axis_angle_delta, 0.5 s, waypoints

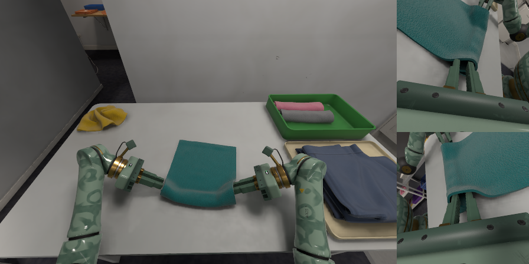R 418 -121 40, -3 88 -47, 88 -20 -43, 13. L 437 129 37, -13 -87 -48, -91 -9 41, 14. Base. Head 0 45. Camera 192 0 522, 71 0 -71, 0 -100 0

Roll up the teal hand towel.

right position: 0.1 -3.0 1.6; rotation: 0.50 -0.79 0.36 0.2
left position: 0.5 3.0 1.6
base: 0.0 0.0 0.0
head: 0.1 0.0
